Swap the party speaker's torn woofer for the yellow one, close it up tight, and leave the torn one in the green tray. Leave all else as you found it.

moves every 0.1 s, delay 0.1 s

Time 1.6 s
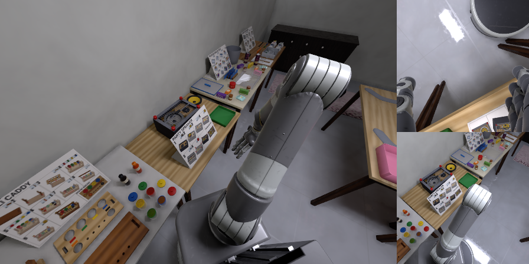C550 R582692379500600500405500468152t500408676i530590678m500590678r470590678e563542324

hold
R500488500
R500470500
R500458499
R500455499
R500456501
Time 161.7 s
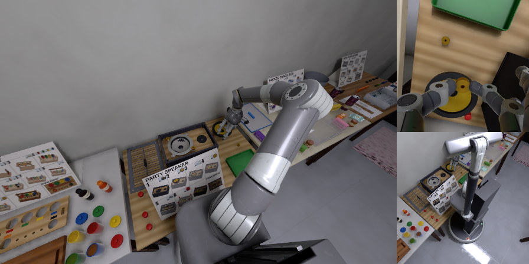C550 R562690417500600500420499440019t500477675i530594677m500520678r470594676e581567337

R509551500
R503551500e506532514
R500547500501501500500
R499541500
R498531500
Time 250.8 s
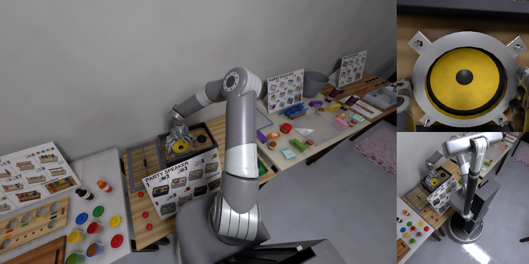C550 R472699394496600499407496464152t500408676i530595676m500600671r470595675e535564354

R500504500t500498499i500502499m500502499r500502499
Rt500498498i500503498m500502497r500503498
R500501500t500497498i500504497m500503497r500504497
R500498500t500486490i500510492m500513492r500510492
R500487500t500485490
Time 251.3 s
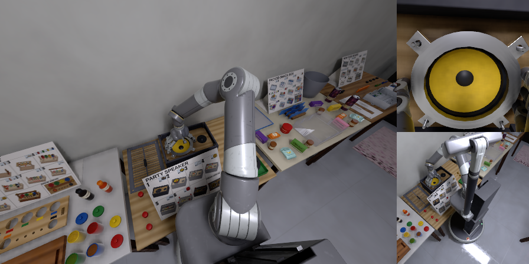C550 R472700394498600499407498464152t500403673i530599673m500605668r470599673e534564354

R500475499500500499500t500489492m500506496
R500468499t500495497i500503498r500503498
R499469500500500499500
R500481500m500498501
R500494500m500496503
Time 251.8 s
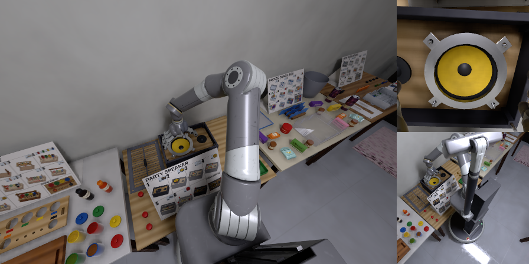C550 R472687394499600500407499464152t500390665i530607667m500613663r470608667e535557349

Rm500495504
hold
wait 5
Ri500501500m500499501r500501500
Rt500505504i500505498m500495504r500504498
Rt500511508i500511494m500489508r500511495
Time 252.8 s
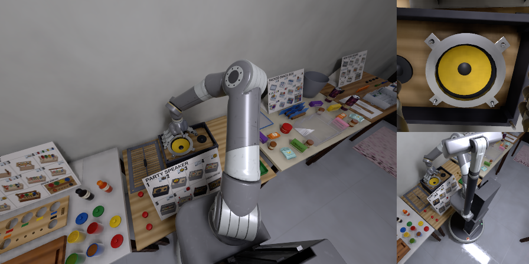C550 R472686394500600500407499464152t500391665i530608667m500607667r470609666e535556348

Rt500515509i500513492m500485509r500514492
Rt500513508i500508495m500487508r500508495
Rm500492504r500505496
Ri500502499r500503497
Ri500502499r500503498
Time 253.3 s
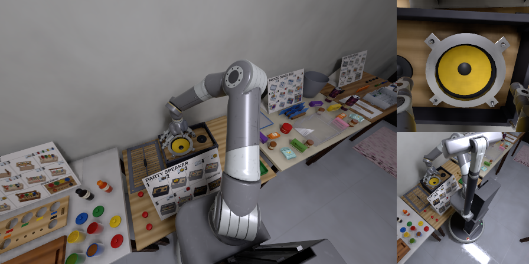C550 R472686394500600500407499464152t500405675i530621659m500591678r470622658e535556348

Ri500503498
R504498500t500509500m500491500
R513494501t500512500m500488500
R522493502501501500500t500511500m500488500
R527495503t500509499m500489500e518494493
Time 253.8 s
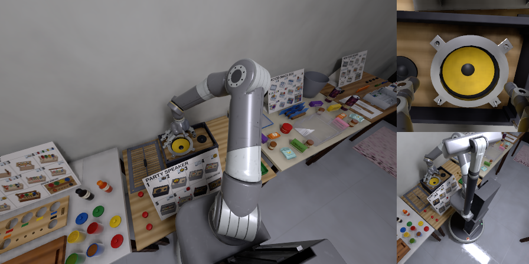C550 R476685394500600500407500464140t500417677i530625657m500580678r470625657e537555347

R529497503500501500500t500508500m500489500
R529498504t500507500m500489500
R529497503500501500500t500506500m500489500
R529497503500502500500t500507499m500488500
R530497503t500508499m500488500
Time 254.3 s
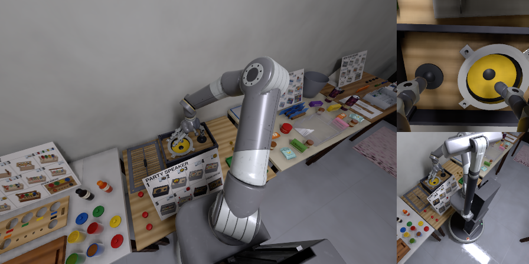C550 R492683396499600501406499466112t500427677i530625657m500563678r470625657e546552343

R530498503t500508500m500488500
R529498503500501499500t500509500m500488500
R529497503500502499500t500509500m500488500
R529497503t500510500m500488500
R529497503500501500500t500510500m500488500e517500492
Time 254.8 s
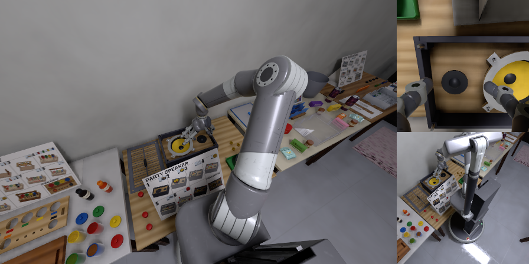C550 R508682397500600501405500468082t500439676i530625657m500545678r470625657e554549338

R529498503t500510500m500488500
R530498503500501500500t500509500m500488500
R529497503500502500500t500511500m500494500
R529497503t500512500m500496500
R530498503t500512500
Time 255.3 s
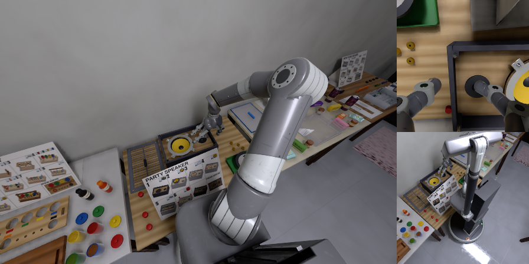C550 R522681399499600501405499470055t500451676i530625657m500529678r470625657e562549333

R530498503499501499500t500512500
R529498503499502499500t500505500m500498500
R528498503t500504499i500498502m500492498r500498502
R529498503501501500500t500504500i500499500m500500499r500500499
R530499503t500505499i500499500m500497499r500499500
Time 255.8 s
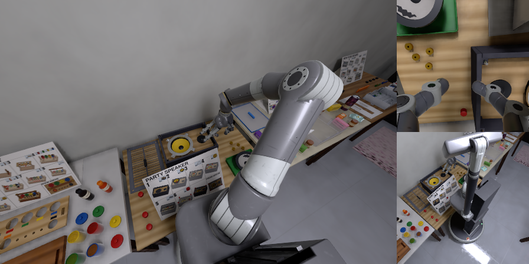C550 R539679400500600500404500472038t500464676i530625657m500526678r470625657e568549329

R529501503500501500500t500510498i500496504m500490497r500497502e514505495
R529503503t500502499i500502499m500500501r500503497
R529505503500502499500t500501501m500506502r500503497
R528507503t500499501r500503497
R526511502500501500500
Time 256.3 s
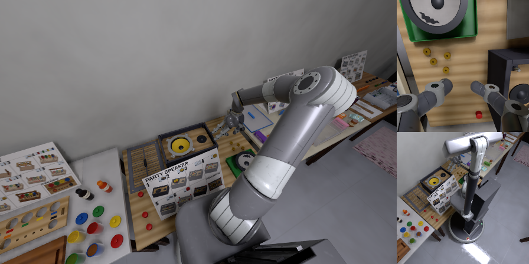C550 R556681402500600500403500475031t500470676i530625657m500525678r470618663e575551326

R524515503500501500500
R521519502r500505496
R516523502r500506495
R512526502
R507528500r500505496
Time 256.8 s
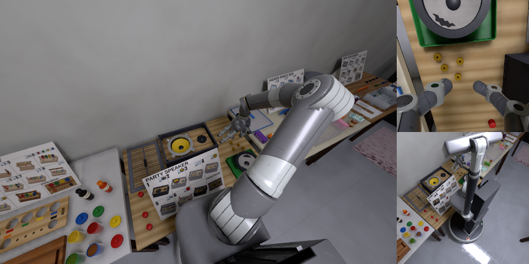C550 R568691403500600500403500475034t500470676i530625657m500528678r470618663e581557328

R503529500r500505496e507517510
R501529500r500505496
R500528500r500503497
R500527500
R499525500
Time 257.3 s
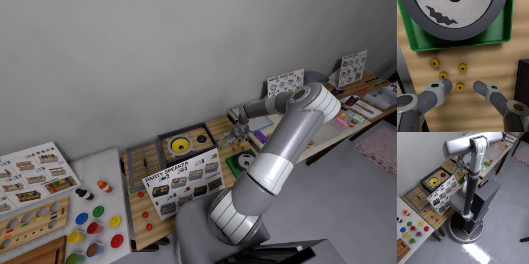C550 R569707403500600500403500475034t500470676i530625657m500528678r470623658e584567334

R500523500r500501499
R500520500
R500518500
R500512500500501500500
R500505500
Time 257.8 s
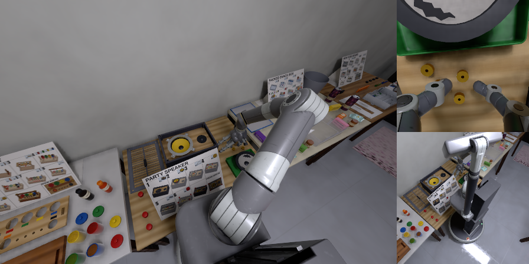C550 R569719403500600500403500476034t500470676i530625657m500528678r470624657e585574340

hold
hold
R499509500
R499517500
R500518501
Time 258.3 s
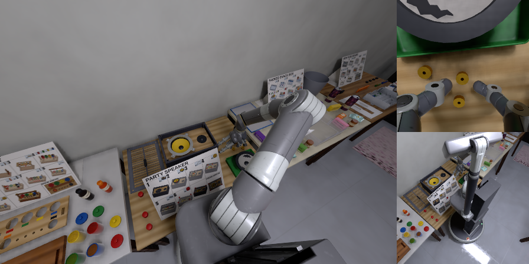C550 R569722403500600500403500476034t500470676i530625657m500528678r470624657e585576341

R500513501
R500508500
R500505499e503504500
hold
hold
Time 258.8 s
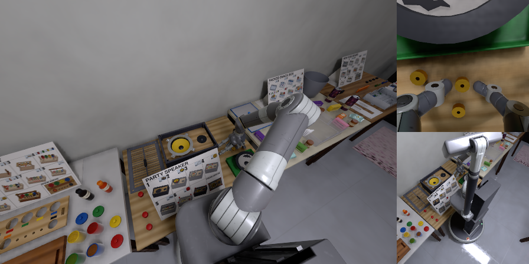C550 R569728403500600500403500476034t500470676i530625657m500528678r470624657e585581343

hold
Rt500504500m500495500
Rt500505500m500494500
Rt500505500m500494500
Rt500505500m500494500
Rt500505500m500494500
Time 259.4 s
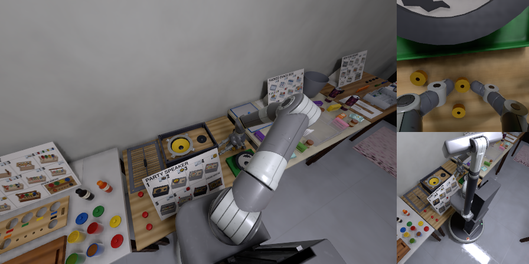C550 R569727403500600500403500476025t500474676i530625657m500523678r470624657e585581343

Rt500501500m500498499
Rt500504499i500499501m500492497r500498502
Rt500508497i500495504m500486494r500493506
Rt500511496i500491508m500482493r500493506
Rr500492506
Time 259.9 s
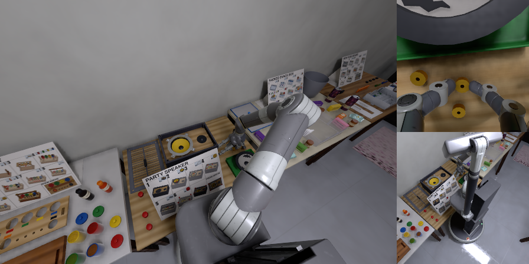C550 R569727403500600500403500476020t500476676i530623659m500519678r470622659e585581343

Rt500512496i500492506m500483494r500492506
R500498500i500492506r500492506
R500496500i500492506r500492505
R499494500i500492505r500492505
R499490500i500497502r500492505
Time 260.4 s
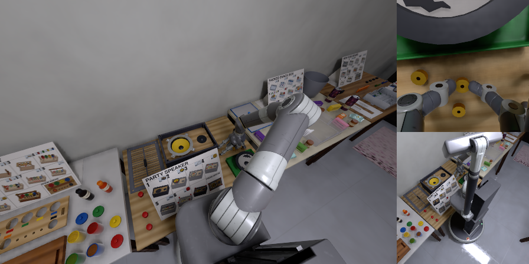C550 R569727403500600500403500476019t500477676i530611668m500519678r470610669e585581343

R500477500i500499501r500492505
R500462500i500498501r500493504
R500452500i500499500r500496502
R499449499
R498448500e496470477
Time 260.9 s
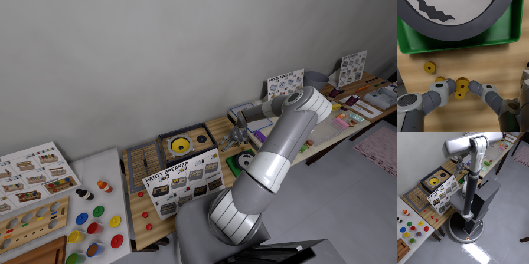C550 R569711403500600501403500476019t500477676i530602674m500519678r470599675e584570337

R494449500i500507496r500498500e494472479
R480456500e488475486
R465466500r500498501
R454480500
R449490500
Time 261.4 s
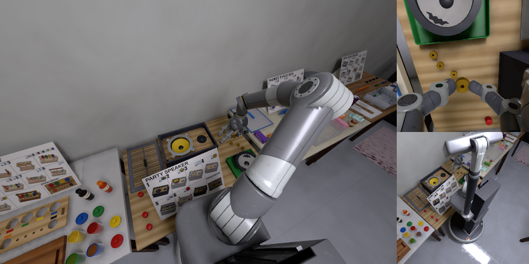C550 R561686403500600501403500476019t500477676i530606672m500519678r470596675e578555328

R448496499
R447498500
R446499499e479500513
R447500499e480501513
R448500499e478501514
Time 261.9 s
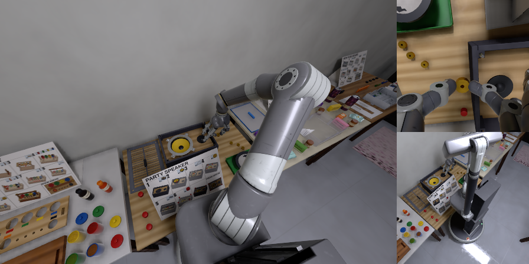C550 R532683403500600500403500476019t500477676i530607671m500519678r470596676e565551334

R447499500e476502514
R447499500e475503514
R447499499e474504514
R447499499e473505514
R447499499e472506513
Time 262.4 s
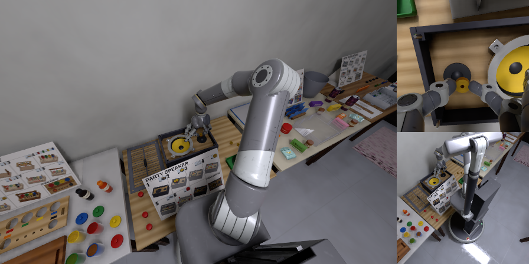C550 R506683403500600500403500476019t500477676i530607671m500519678r470596676e551553342

R447500499e472508513
R447499500e471509512
R448499500e470509512
R447499499e469510511
R449499499e469511510
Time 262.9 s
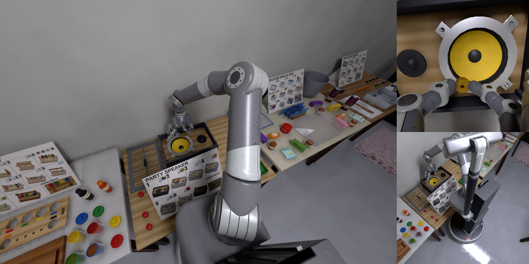C550 R473683403500600500403500476019t500477676i530607671m500519678r470596676e535558350

R452500499e470512508
R459503500e474512507
R469506500e479512506
R484504500e489506503
Re498501500
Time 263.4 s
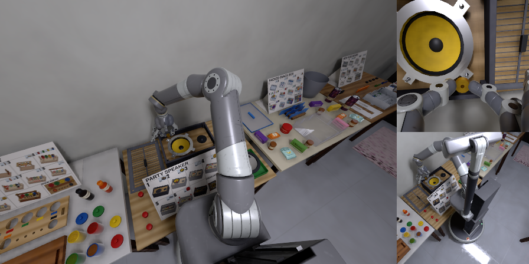C550 R449684403500600500403500476019t500477676i530607671m500519678r470596676e519565355

hold
hold
R499506500
R500513501
R500515501
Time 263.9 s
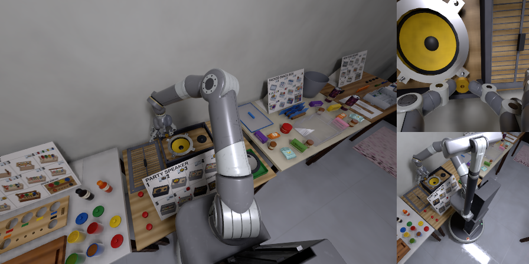C550 R448685403500600500403500476019t500477676i530607671m500519678r470596676e518565355

R500514501
R500511500
R501508500
R501506500
R500505500
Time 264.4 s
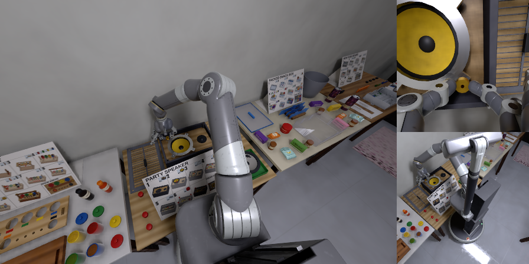C550 R448692403500600500403500476019t500477676i530607671m500519678r470596676e517569357

R500504500
R500502500
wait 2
Rt500506498m500491497
Rt500501500i500501500m500499500
Rt500498500m500501500
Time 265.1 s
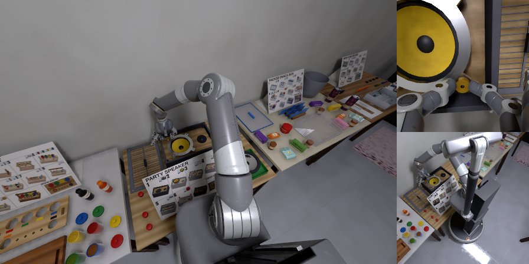C550 R448694403500600500403500476019t500477676i530607671m500519678r470596676e517570358

Rt500497500m500502500
Rt500496500i500501500m500503500
Rt500494500i500505497m500507500r500508496
Rt500496500i500510493m500506500r500517490
Ri500511492r500517490
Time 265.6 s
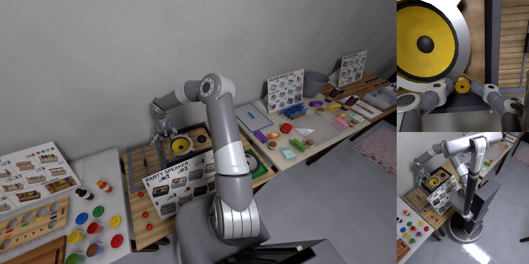C550 R448694403500600500403500476028t500473676i530609670m500524679r470597675e517570358

Ri500510492r500516489
Ri500508493r500513490
R501491500i500506495m500502500r500510492
R502476500
R514469500i500502498r500503497
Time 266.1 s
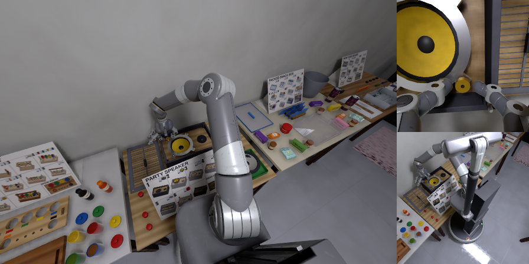C550 R448692403500600500403500476034t500470676i530622659m500527678r470621660e517569357

R532473500500501500500m500499500e527478488
R546483501m500499500e534481489
R553494502500501500500e534485489
R554500501500502500500e533489490
R553501501
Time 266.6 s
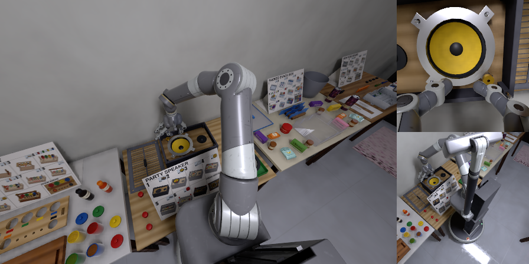C550 R466681404499600501403500477034t500470676i530624657m500528678r470624657e531558350

R554501501499501499500
R555502501499502499500
R554502502
R554501501500502500500
R554501501e529497487
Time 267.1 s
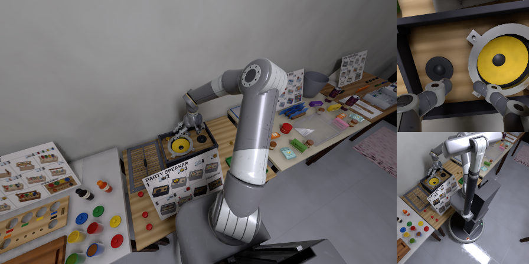C550 R496682404500600501402500480034t500470676i530624657m500528678r470624657e548553343

R554501501500502499500e529499488
R554501502e526499488
R554502501499501500500e524499487
R554502501499502500500e523500487
R554501502e522501487
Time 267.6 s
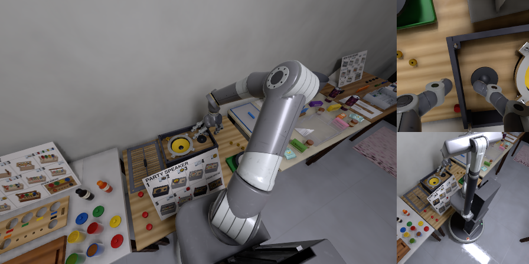C550 R526683404500600500402500483034t500470676i530624657m500528678r470624657e563552336

R554502501500502499500e522503488
R554503501
R554506502500502500500
R553509501
R551514501500501500500
